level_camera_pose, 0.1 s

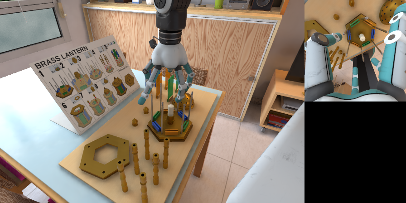R 45 286 472, 0 100 0, 90 0 -44, 102, tips 0 -63 146, 111 -36 131, 34 46 146, -34 47 147, -109 -35 133. Camera 488, -1 58 82, 100 1 0
R511572368500600500590500456102t500500500i500500500m500500500r500500500l500500500

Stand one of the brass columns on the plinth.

R510572366500600500591500459084t500508500i501499499m493491500r507490500l496499496
